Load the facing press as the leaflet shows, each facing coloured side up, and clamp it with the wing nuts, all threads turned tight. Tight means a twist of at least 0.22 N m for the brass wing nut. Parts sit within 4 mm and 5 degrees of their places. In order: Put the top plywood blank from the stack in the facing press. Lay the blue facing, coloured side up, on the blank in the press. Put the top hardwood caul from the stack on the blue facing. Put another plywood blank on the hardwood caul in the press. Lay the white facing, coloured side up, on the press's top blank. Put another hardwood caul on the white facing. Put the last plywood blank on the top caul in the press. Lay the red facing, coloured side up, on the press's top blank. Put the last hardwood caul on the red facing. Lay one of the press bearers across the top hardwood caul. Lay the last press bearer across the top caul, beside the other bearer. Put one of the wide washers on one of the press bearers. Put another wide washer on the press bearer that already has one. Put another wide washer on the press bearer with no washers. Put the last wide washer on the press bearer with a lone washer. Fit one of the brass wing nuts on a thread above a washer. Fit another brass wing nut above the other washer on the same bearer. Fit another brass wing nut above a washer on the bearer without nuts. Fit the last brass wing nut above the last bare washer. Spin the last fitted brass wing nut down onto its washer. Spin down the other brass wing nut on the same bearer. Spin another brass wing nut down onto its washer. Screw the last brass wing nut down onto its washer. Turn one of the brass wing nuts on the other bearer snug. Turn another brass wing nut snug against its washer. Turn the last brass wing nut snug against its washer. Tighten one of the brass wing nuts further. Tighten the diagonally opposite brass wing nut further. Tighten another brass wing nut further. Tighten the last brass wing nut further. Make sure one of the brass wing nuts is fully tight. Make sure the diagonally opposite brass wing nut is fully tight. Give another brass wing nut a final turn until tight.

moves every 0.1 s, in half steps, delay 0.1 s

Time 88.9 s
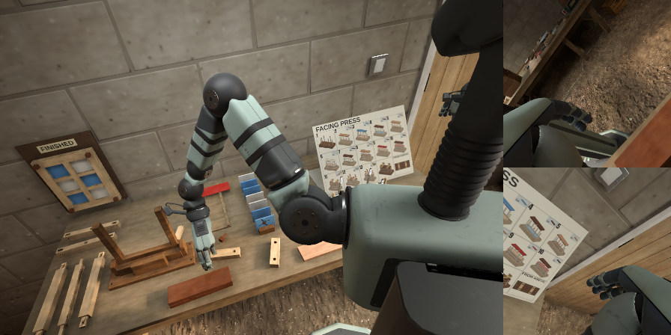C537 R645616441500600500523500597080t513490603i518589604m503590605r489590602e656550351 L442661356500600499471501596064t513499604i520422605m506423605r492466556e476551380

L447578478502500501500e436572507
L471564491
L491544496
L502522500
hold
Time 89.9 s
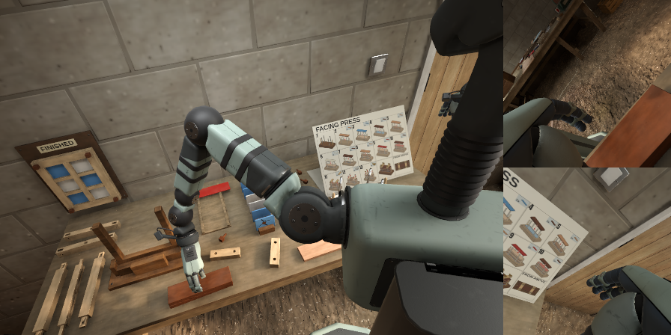C537 R644616441500600500523500597080t513490603i518589604m503590605r489590602e656550351 L433678352500600500471500596064t513499604i520422605m506423605r492466556e461568382

L504498499
L506498499
hold
hold
hold
L498514499500498500500
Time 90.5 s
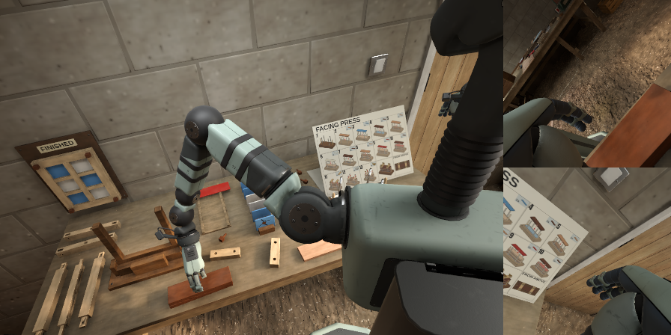C537 R645616441500600500523500597080t513490603i518589604m503590605r489590602e656550351 L433678352500600500471500596064t513499604i520422605m506423605r492466556e462568382

L496530499
L496542499
L498544500
L500538500
L501526498
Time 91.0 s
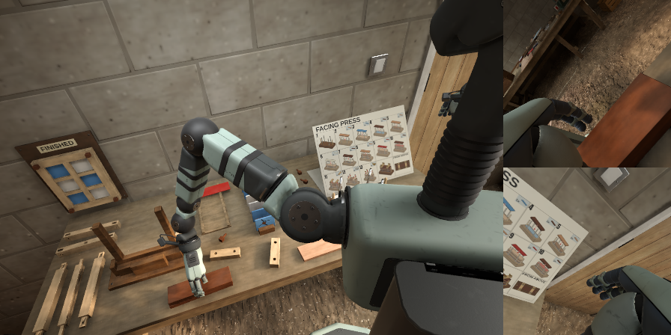C537 R644616441500600500523500597080t513490603i518589604m503590605r489590602e656550351 L432687352500600500470500595064t513499604i520422605m506423605r492466556e458575382

L503512497
hold
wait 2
Lt500496500i500503500m500503500
Lt500495500i500505500m500505500
Lt500495500i500505500
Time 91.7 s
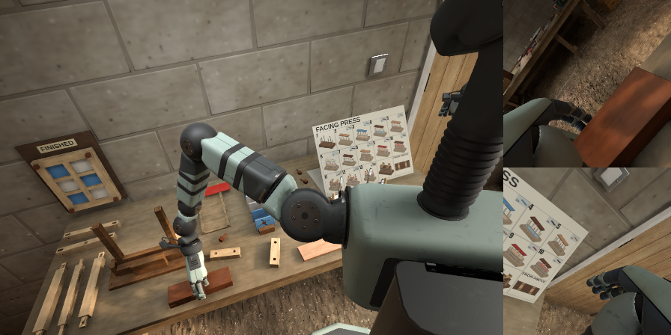C537 R645616441500600500523500597080t513490603i518589604m503590605r489590602e656550351 L432690352500600500470500595063t513499604i520423605m506423605r492466556e456578381

Lt500495500i500505500m500505500
Lt500495500i500505500m500505500
Lt500499500i500505500m500505500
Lt500496500i500501500m500502499
Lt500487500i499504500m499504499r500500498
Lt501479498i499507500m499507499
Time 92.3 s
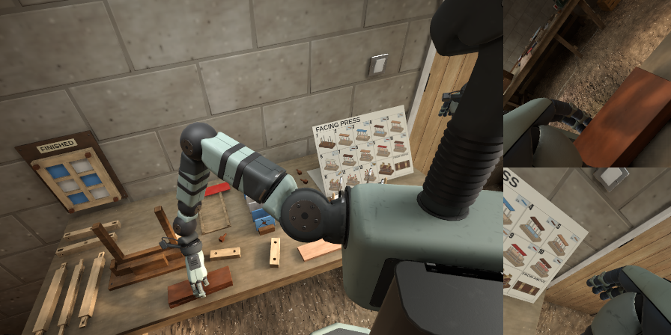C537 R645616441500600500523500597080t513490603i518589604m503590605r489590602e656550351 L432690352500600500470500595052t513495604i520430605m506430605r492466556e456578381

Lt501478497i499509499m499509498r500500497
Lt501479497i500511499m500511498
Lr500500498
Lr500500498
Li499511499r500500498
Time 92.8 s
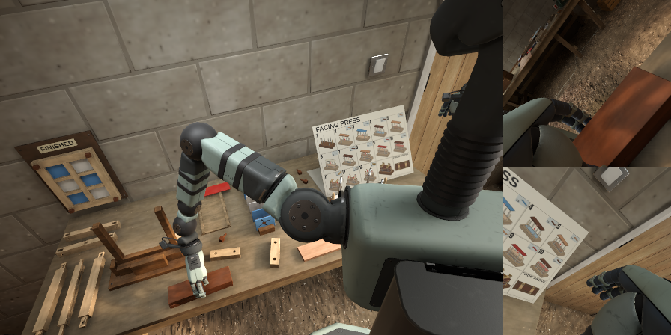C537 R645616441500600500523500597080t513490603i518589604m503590605r489590602e656550351 L432690352500600500470500595050t513492605i520429605m505429605r492466552e456578381

hold
L501488498r500500498
L501470498
L506444499
L514418499r500499498
